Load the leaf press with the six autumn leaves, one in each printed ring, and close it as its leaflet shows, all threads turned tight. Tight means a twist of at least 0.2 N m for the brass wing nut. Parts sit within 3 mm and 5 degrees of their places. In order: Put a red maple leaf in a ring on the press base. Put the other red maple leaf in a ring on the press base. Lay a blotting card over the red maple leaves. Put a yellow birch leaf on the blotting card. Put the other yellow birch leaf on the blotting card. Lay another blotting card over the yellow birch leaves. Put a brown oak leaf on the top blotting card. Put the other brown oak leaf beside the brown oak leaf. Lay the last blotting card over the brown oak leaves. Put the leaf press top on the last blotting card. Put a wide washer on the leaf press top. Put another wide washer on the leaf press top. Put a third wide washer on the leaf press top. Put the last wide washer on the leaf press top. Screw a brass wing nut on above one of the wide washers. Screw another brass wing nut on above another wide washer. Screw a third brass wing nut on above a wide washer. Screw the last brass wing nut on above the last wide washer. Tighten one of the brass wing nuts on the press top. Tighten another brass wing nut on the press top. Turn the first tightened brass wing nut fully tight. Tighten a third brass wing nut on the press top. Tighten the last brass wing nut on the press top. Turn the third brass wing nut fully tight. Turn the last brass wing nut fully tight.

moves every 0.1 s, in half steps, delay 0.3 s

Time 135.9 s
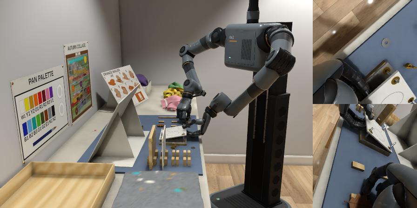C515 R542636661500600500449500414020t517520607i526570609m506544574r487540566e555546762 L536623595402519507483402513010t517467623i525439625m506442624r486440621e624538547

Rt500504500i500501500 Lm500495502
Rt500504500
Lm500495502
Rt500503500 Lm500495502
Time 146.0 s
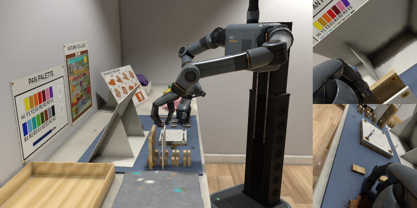C515 R542636658500600500451500413025t517518608i527575610m506544575r487540567e553547760 L508593537500600500600500491012t517467623i525439625m506439625r486439621e618528547

R500492500500496500500
R501494502500496500500
R500496503500496500500
R500498503500494500500
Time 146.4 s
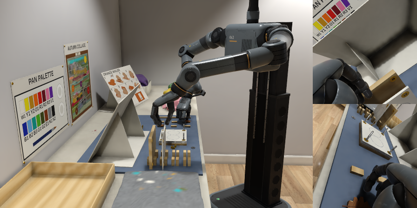C515 R542634658500600500451500413026t517517607i527576609m506544575r487540567e553546760 L508593537500600500600500491012t517467623i525439625m506439625r486439621e618528547

R501498502500494500500
R501498502500494500500
R500498503500494500500
R500498503500494500500
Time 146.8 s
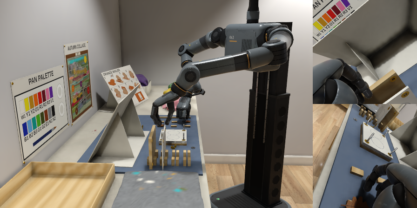C515 R542634658500600500455500411027t517517608i527576609m506544575r487540567e552544760 L508593537500600500600500491012t517467623i525439625m506439625r486439621e618528547

R500498503500496500500
hold
R500498500500498500500
hold
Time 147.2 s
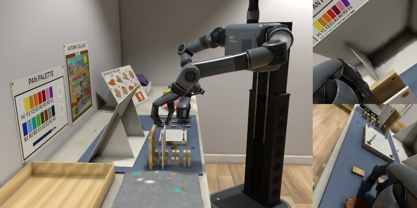C515 R542633659500600500459500409027t517517608i527576609m506544575r487540567e552542761 L508593537500600500600500491012t517467623i525439625m506439625r486439621e618528547

hold
R502506499500498500500i500499500
R502510499500494500500
R502512499
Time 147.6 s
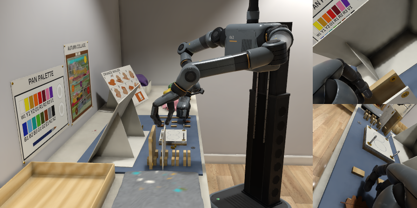C515 R542633659500600500460500408027t517517608i527576609m506544575r487540567e552542761 L508593537500600500600500491012t517467623i525439625m506439625r486439621e618528547

R502512499
R500510500
hold
hold
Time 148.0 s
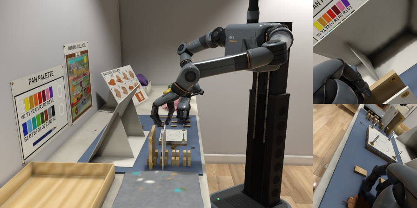C515 R542635659500600500462500407026t517517608i527575609m506544575r487540567e552543760 L508593537500600500600500491012t517467623i525439625m506439625r486439621e618528547

hold
Rt500505500i499495500
hold
Ri499495500
Rt500503500i499495500
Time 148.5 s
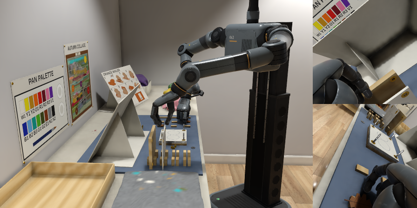C515 R542636659500600500462500407025t517517608i526575609m506544575r487540567e552544760 L508593537500600500600500491012t517467623i525439625m506439625r486439621e618528547

Rt500498500i500499500
Ri500499499m500500499r500500499
Ri500500499m500500498r500500498
Rt500501499i500498499
Rm500500498r500500498
